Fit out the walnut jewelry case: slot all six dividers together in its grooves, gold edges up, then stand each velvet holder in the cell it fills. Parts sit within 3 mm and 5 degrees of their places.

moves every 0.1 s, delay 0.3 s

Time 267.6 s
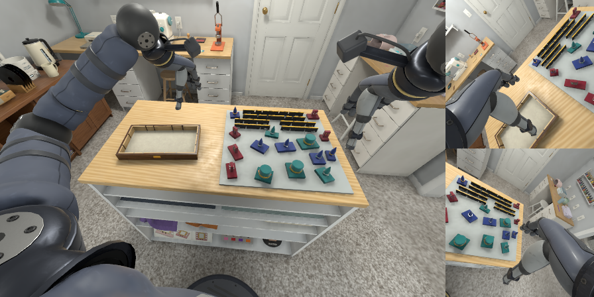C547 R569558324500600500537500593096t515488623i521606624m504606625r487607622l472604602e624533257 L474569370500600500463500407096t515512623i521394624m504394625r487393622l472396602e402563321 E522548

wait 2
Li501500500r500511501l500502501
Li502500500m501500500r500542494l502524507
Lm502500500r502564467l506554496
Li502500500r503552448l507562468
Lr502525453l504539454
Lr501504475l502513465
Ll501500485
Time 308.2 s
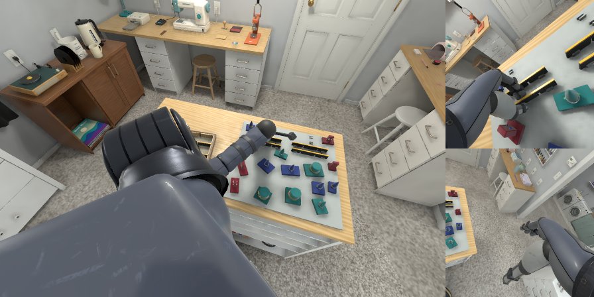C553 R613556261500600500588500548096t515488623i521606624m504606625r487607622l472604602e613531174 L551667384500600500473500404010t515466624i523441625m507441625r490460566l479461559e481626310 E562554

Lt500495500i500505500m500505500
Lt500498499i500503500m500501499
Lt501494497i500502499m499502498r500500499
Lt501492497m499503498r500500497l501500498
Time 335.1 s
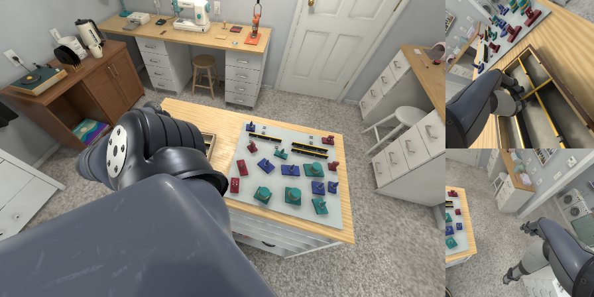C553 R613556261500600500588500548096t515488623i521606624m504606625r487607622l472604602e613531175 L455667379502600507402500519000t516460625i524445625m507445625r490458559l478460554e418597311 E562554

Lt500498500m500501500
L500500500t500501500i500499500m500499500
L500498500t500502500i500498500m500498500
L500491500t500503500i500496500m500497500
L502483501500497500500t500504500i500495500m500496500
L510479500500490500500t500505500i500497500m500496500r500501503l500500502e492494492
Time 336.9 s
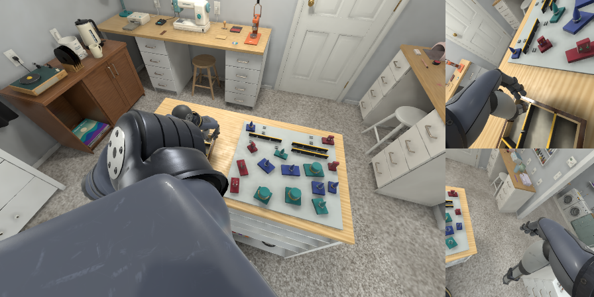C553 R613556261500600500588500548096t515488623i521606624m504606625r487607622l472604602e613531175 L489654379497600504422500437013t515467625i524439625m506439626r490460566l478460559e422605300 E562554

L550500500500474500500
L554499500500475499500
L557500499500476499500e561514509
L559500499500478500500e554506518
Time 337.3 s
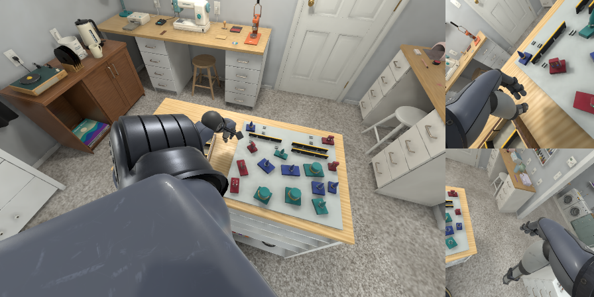C553 R613556261500600500588500548096t515488623i521606624m504606625r487607622l472604602e613531175 L509654379496600502452500412013t515467625i524439625m506439626r490460566l479461559e443621298 E562554

L559499500500481500500e551500521
L559499500500485499500e547495524
L559500500500488499500e545492523
L559500500500492499500e544488523
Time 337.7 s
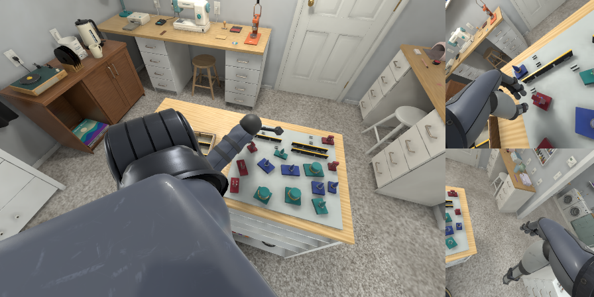C553 R613556261500600500588500548096t515488623i521606624m504606625r487607622l472604602e613531175 L534654379497600500485500401013t515467625i524439625m506439626r490460566l479461559e470627302 E562554

L560500499500496499500e544485519
L559500499500500499500e541482520
L559500498500503498500e540480517
L558500499500507498500e537478517
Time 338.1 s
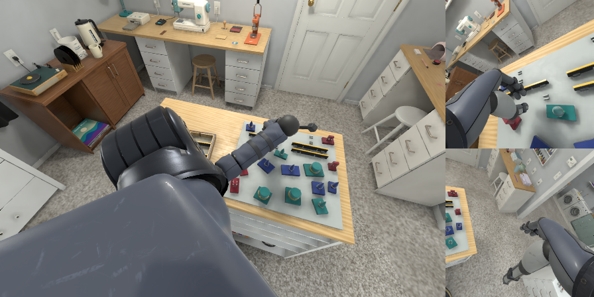C553 R613556261500600500588500548096t515488623i521606624m504606625r487607622l472604602e613531174 L560654379498600500501500400013t515467625i524439625m506439626r490460566l479461559e491624312 E562554

L558503499500512499500e537476513
L554508500500515499500
L548512498500515498500
L534515498500512498500
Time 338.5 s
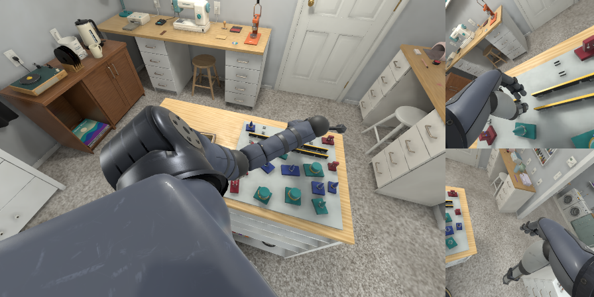C553 R613556261500600500588500548096t515488623i521606624m504606625r487607622l472604602e613531175 L586654379499600500494500400013t515467625i524439625m506439626r490460566l479461559e509615320 E562554

L519515499500508499500
L507511499
hold
hold
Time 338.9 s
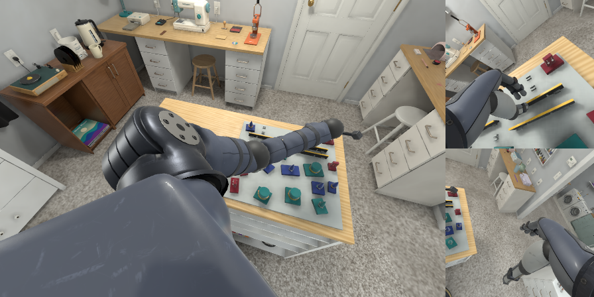C553 R613556261500600500588500548096t515488623i521606624m504606625r487607622l472604602e613531175 L604660379499600500475500403013t515467625i524439625m506439626r490460566l479461559e523606322 E562554

hold
L500506500
L500512501499501500500
L500514500
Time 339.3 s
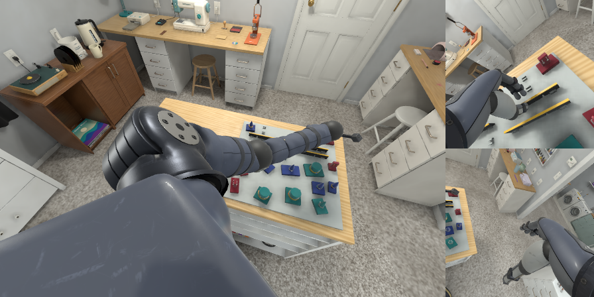C553 R613556261500600500588500548096t515488623i521606624m504606625r487607622l472604602e613531174 L605662379500600500474500404013t515467625i524439625m506439626r490460566l479461559e525605322 E562554

L500511500
L500506500
L500501500
hold
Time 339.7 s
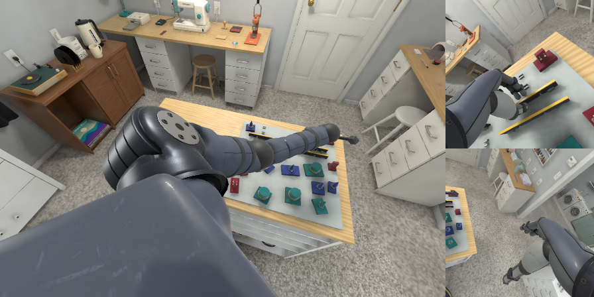C553 R613556261500600500588500548096t515488623i521606624m504606625r487607622l472604602e613531174 L605666379500600499473499404013t515467625i524439625m506439626r490460566l479461559e525604322 E562554

hold
Lt500494500i500504500m500505500
Li500505500m500506500
Lt500493500i500505500m500506500
Lt500494500i500506500m500506500
Li500506500m500505500
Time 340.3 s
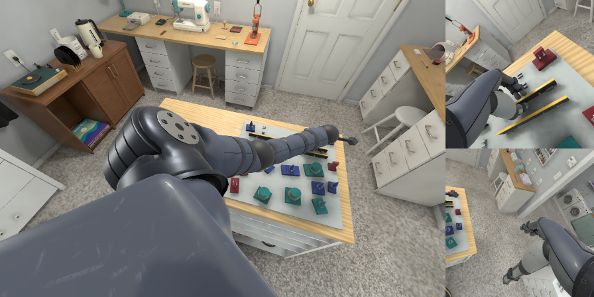C553 R613556261500600500588500548096t515488623i521606624m504606625r487607622l472604602e613531175 L605667379500600499473499404012t515467625i524440625m506440626r490460566l479461559e526604322 E562554

Lt500495498i499502499m500502498
Lt500491496i498502498m499503497r500500498l500500498
Lr500500497
Li499502499l501500497
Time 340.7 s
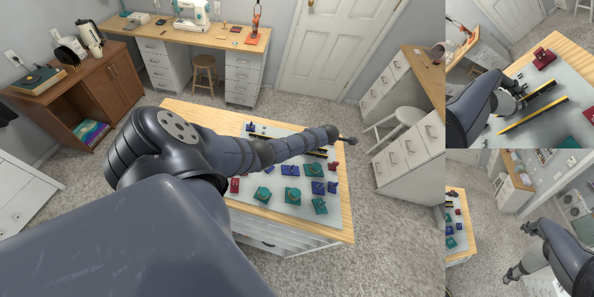C553 R613556261500600500588500548096t515488623i521606624m504606625r487607622l472604602e613531175 L605667379500600499473500404001t515462626i525446626m507446627r490460566l479461559e526604322 E562554

L500498500t501493498r500500497
L499490500r500500497l501499498
L496482500500502500500
L486475501500509500500r500499498l500499498
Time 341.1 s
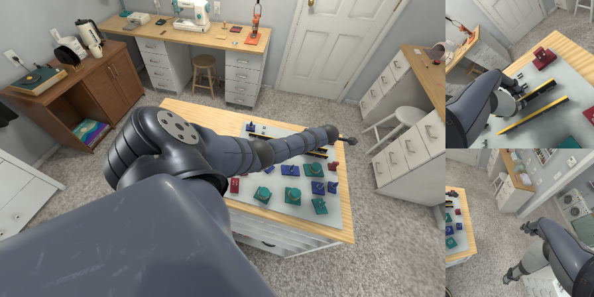C553 R613556261500600500588500548096t515488623i521606624m504606625r487607622l472604602e613531174 L605667379500600499473499404000t515460624i523445625m506445625r490460563l479461557e526604322 E562554

L474472501500516500500
L465474500500522500500
L460480500499525500500e443514519
L457485500499526500500
